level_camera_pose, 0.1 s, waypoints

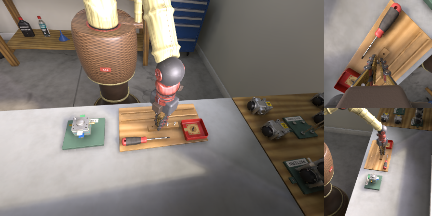R 61 540 351, 1 100 1, -77 0 64, 9. Camera 601, 10 77 63, 99 -13 0
R515635338501600501423500564009

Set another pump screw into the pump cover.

R515632338501600501423500564009
